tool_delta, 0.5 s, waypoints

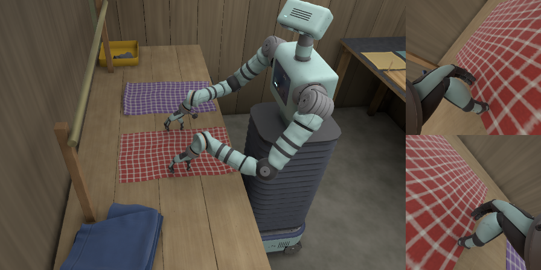R -109 1067 1271, 0 100 0, -99 0 -14, 56, tips 13 5 105, 18 74 106, 3 74 105. L -64 1071 988, 1 100 1, 99 -1 15, 56, tips 13 -5 104, 17 -74 105, 3 -73 105. Base. Camera 1893, 2 66 75, 100 -4 0

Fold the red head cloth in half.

R501499513500502500499t500500500i500500500m500500500 L500500513500500500499t500500500i500500500m500500500 B500501500
